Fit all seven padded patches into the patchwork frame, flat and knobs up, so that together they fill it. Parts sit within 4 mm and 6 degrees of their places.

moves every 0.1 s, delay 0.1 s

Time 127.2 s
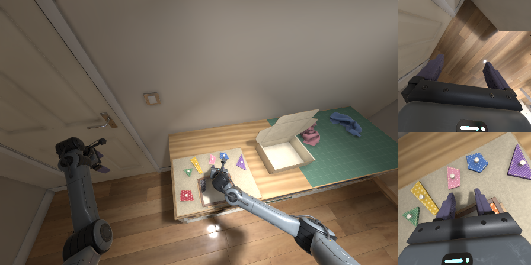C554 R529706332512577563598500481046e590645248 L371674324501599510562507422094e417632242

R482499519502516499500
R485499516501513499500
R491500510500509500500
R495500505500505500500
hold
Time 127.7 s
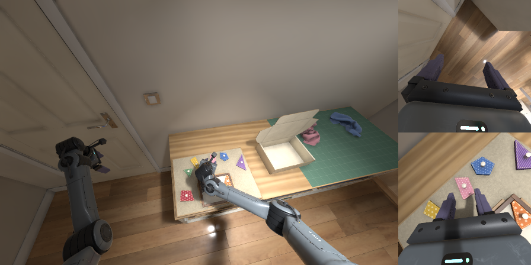C554 R521706341528575560590500457046e574643257 L371674324501599510562507422094e417632242

hold
hold
R502502503500500500494
R503504507
R506510515
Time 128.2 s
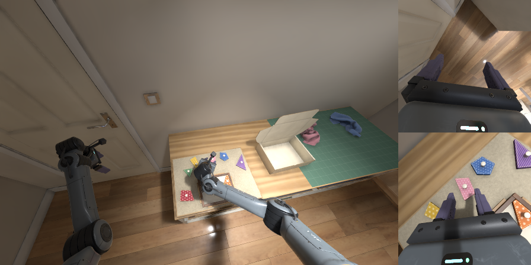C554 R521706342529575560590500457046e573643257 L371674324501599510562507422094e417632242

R509515521
R508517520500500500494
R507516516
R503511509500499501494
R502506504
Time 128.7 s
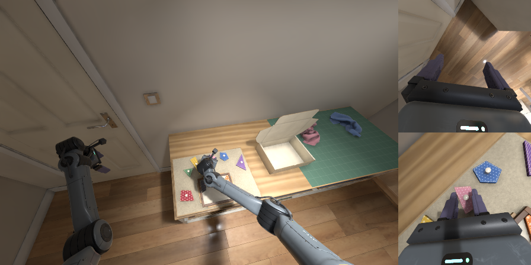C554 R525714351529575559590499457029e567643258 L371674324501599510562507422094e417632242

R501503501500500500495
R500501500
hold
R500499500501500500494
R500500500
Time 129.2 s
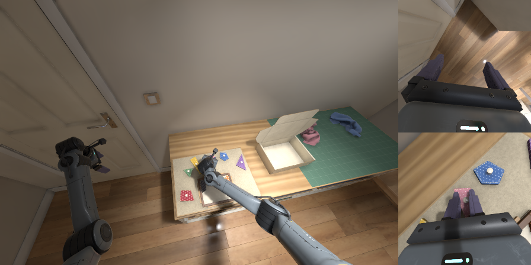C554 R526715352529575560590500457018e567643258 L371674324501599510562507422094e417632242

R500500500500500500494
hold
R500500500500500500496
hold
R500500500500500500496
R500497500500500500504
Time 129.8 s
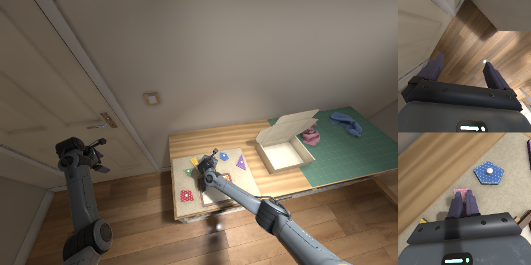C554 R526715352529575560590500457013e567643258 L371674324501599510562507422094e417632242

R500492500
R500485500500499500500e506501499
R500480499500498500500
R502484494500495500500
R504490491500491500500
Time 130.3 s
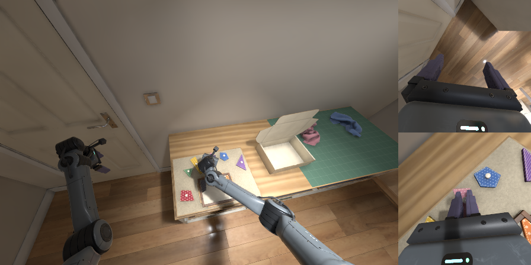C554 R526708351526575561592500461013e572643257 L371673325501599510562507422094e417632242

R506496487500487500500
R506499484500484500500
R506501482500482500500
R505501482500482500500
R505500482500482500500
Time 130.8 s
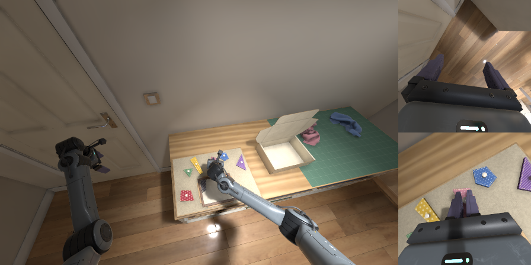C554 R529707342507575566599499490013e590645248 L371674324501599510562507422094e417632242

R506500482500482501500
R506500482500482501500
R506500482500482500500e526494483
R505500482500482500500
R505500481500482500500
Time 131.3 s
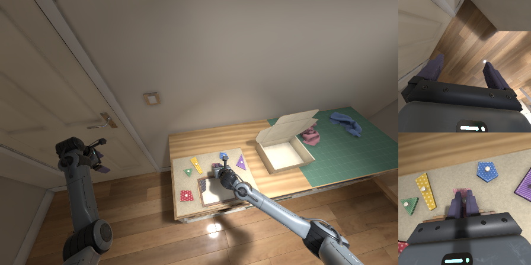C554 R532707332484575565597500524013e606642238 L371674324501599510562507422094e417632242

R506500481500482500500
R506500481499482500500
R506501481499481500500
R506501481500482500500
R506500481500482501500
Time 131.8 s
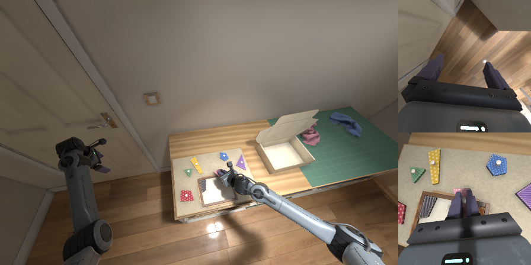C554 R535707322465575556585499553013e617635236 L371674324501599510562507422094e417632242

R506500481500482501500
R506500481500482500500
R506500480499482500500
R506500481499482500500
R507500481500482500500
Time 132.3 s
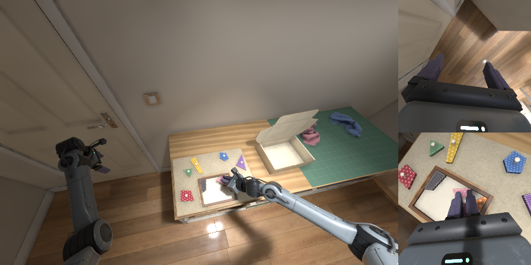C554 R538707311448575541562500579013e626626236 L371674324501599510562507422094e417632242

R507500481500482500500
R506500481500482500500
R506502483500484500500
R505504485500487500500
R503508490500491500500
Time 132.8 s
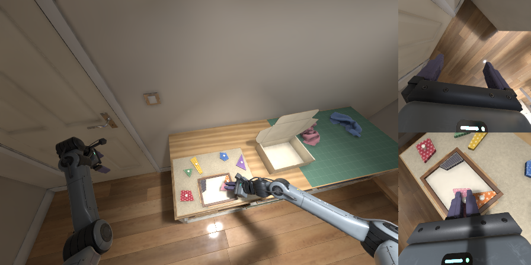C554 R541708300437575521531500595013e631619238 L371674324501599510562507422094e417632242

R501511495500495500500
R500509499
R500506500
hold
hold
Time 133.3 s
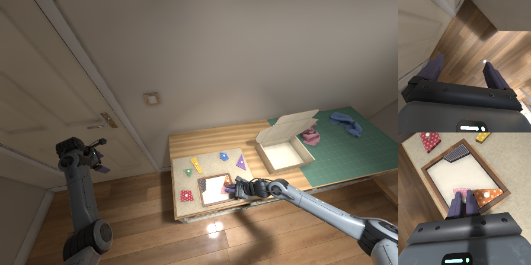C554 R542712299436575518527500596013e630621239 L371674324501599510562507422094e417632242

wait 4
R500501500500499500500
R500502500
R500503501
R500503500
R500504500
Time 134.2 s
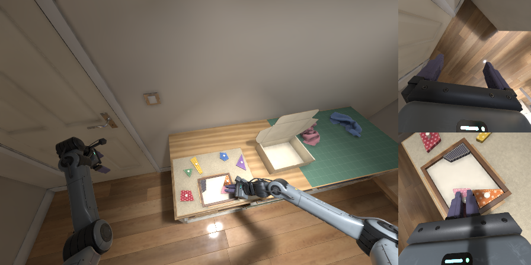C554 R542713299436575518526500597013e629621239 L371674324501599510562507422094e417632242

R500504500
R500503500
R501502501
R501502501
R501502501
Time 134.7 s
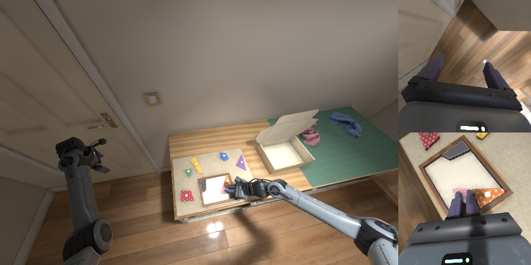C554 R542714299436575518526500597013e629622239 L371674324501599510562507422094e417632242

hold
hold
hold
R500500500500500500510
hold
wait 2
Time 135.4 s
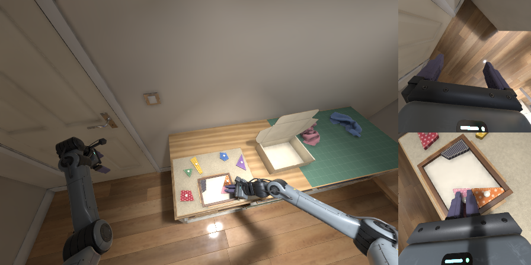C554 R542715299436575518526500597023e629622239 L371674324501599510562507422094e417632242

R500498500
R500495500
R501489501
R501482501
R502481503500503500523
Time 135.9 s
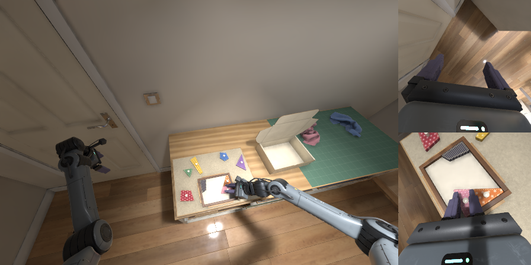C554 R542711299436575518526500597023e631619239 L371674324501599510562507422094e417632242

R503487505499508500500e506496493
R504493507499512500500
R506497510500516500500
R508499514501518500500
R508501513500518500500
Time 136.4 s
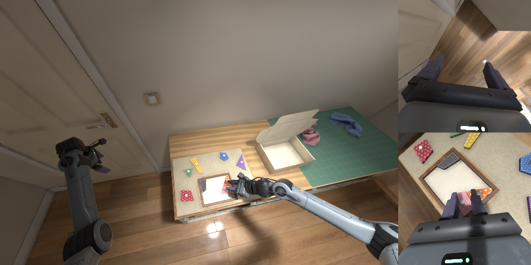C554 R544706303440575528543500590037e633618236 L371674324501599510562507422094e417632242

R508500513500519500500
R509500513500519500500
R509500513500519500500
R508500513500519500500
R508500513500519500500
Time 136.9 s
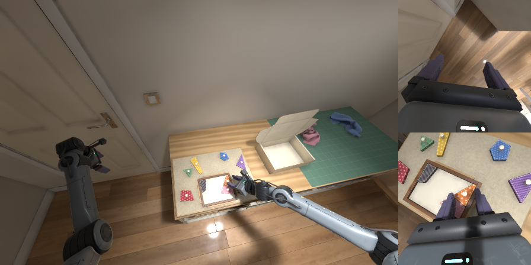C554 R549706310454575547572500570046e633620231 L371674324501599510562507422094e417632242

R509500513500519499500
R509500513500519499500
R509500513500519500500
R509500512500519500500
R509500512500519500500
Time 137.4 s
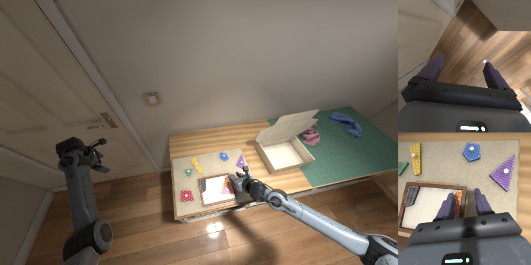C554 R555706318476576561593500536046e628627229 L371674324501599510562507422094e417632242

R509500512500519500500
R509500512500518499500
R509500512500518499500
R509500512500519500500e483516500
R509500512500519500500
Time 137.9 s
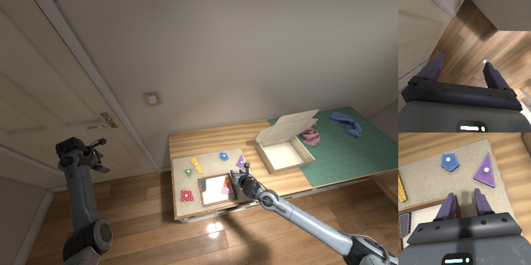C554 R560706324499576565600500501046e620635229 L371674324501599510562507422094e417632242

R509500511500519500500
R509499512500519499500
R509500512500519499500
R509500512500519500500
R509500511500518500500
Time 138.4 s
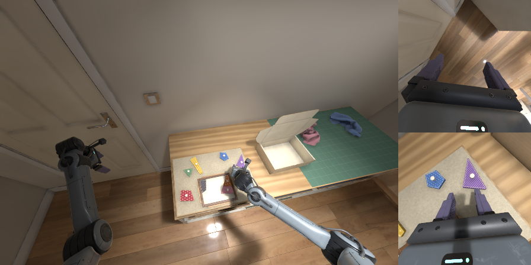C554 R565706330521576562595500468046e612639233 L371674324501599510562507422094e417632242

R509500510500517500500
R507499509500516500500
R505500507500512500500
R503500504500506499500
R502500501500503499500
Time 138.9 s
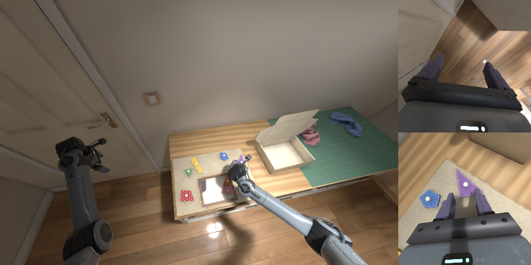C554 R569706335538576552581500441046e604641241 L371674324501599510562507422094e417632242

hold
hold
hold
R502502503500500500494
R505504507
R510510513
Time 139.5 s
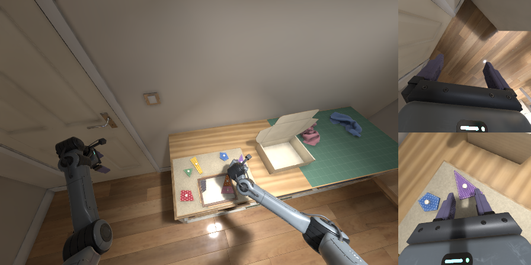C554 R570706336540576551579500439046e604641243 L371674324501599510562507422094e417632242

R515515517
R515517517500500500494e488506499
R511516513500499500494
R505511507500499500494
R503505504501500500494
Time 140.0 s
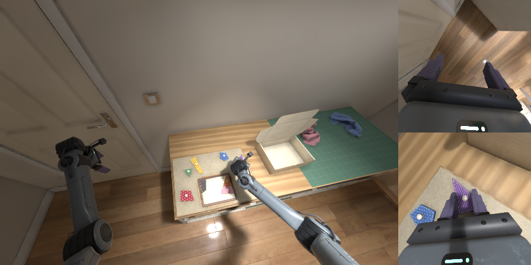C554 R577715344540576551579499439032e598644243 L371674324501599510562507422094e417632242

R501502502500500500494
R500501500500500501495
hold
R500500500500500500494
hold
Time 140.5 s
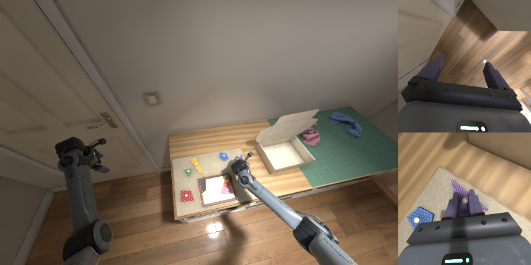C554 R577715345539576552579500439018e597644243 L371674324501599510562507422094e417632242

R500500500500500500494
hold
R500500500500500500496
hold
R500500500500500500496
R500497500500500500504
R500492500
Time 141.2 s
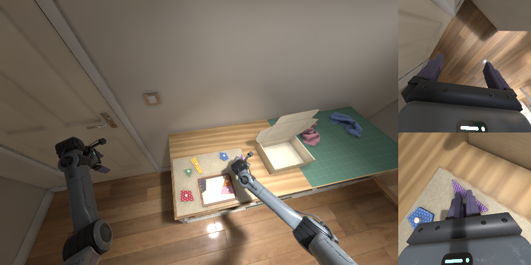C554 R577715345539576551579500439013e598644243 L371674324501599510562507422094e417632242

R500485500
R499480499500498500500
R496483497500495500500
R492490494500491500500
R487496492500487500500
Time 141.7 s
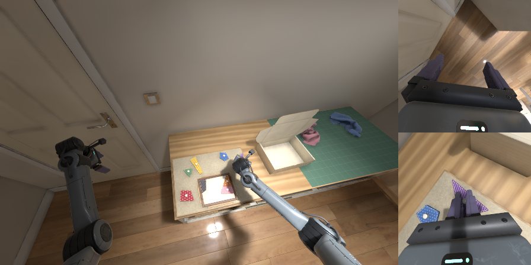C554 R576708344537576553582500442013e602643242 L371674324501599510562507422094e417632242

R484499491500484500500
R483500491500483500500
R483500490500482500500e510499485
R484500490500482500500
R484501489500482500500
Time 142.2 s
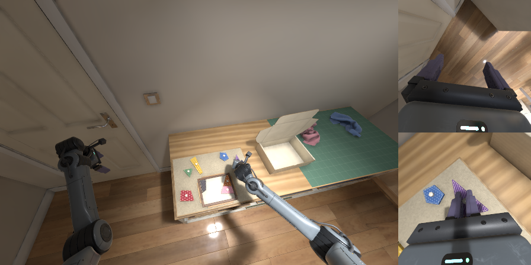C554 R567706339518576562596500472013e609642234 L371673324501599510562507422094e417632242

R483500490500482501500
R483500490500483501500
R483500489500483500500
R483500489500482500500
R483500489500482500500
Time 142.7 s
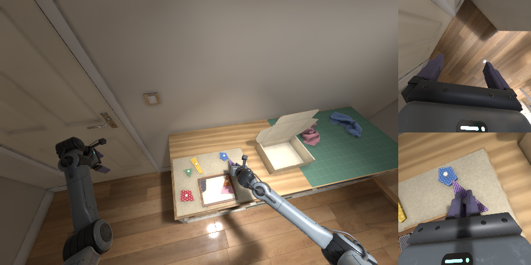C554 R558707334499576565600500502013e614639231 L371674324501599510562507422094e417632242

R483500489500482500500
R483500489500482501500e507495499
R484500489500482501500
R483500489499483500500
R483500489500483500500
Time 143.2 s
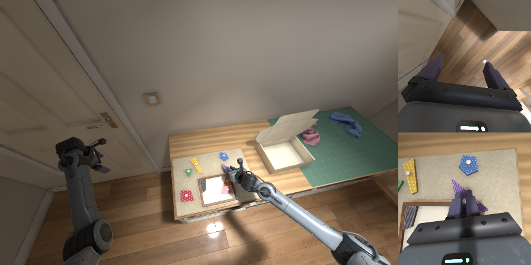C554 R549707327477576561593500536013e619636230 L371674324501599510562507422094e417632242

R484500489500482500500
R484500488500482500500
R484500489500483500500
R484500489500483500500
R483500488499482500500
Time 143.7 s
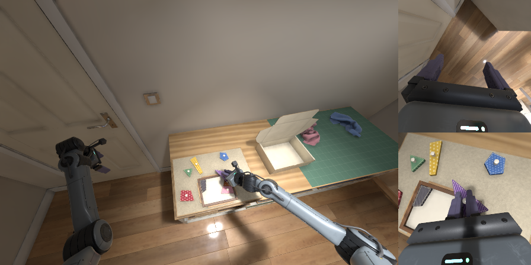C554 R539707321457576549574499567013e621632235 L371674324501599510562507422094e417632242

R484500488499482500500
R486502490500484500500
R488504491500487500500
R491507494500492501500
R496511497500496500500
